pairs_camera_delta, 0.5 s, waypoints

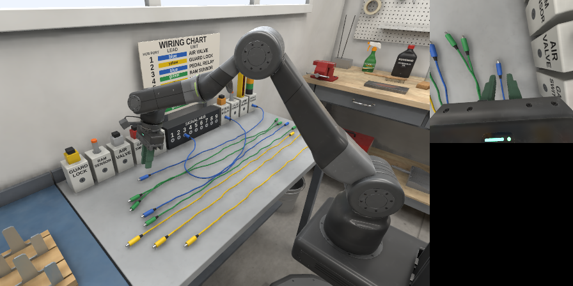R -236 68 852, -21 91 35, -62 -41 67, 21. Base. Camera 556, 1 -86 -51

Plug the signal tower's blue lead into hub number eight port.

position x=-10 y=+23 z=-2 rotation rx=+0.2 ry=-2.7 rz=-1.1 | base forward=+0 left=+0 turn_left=+0.0
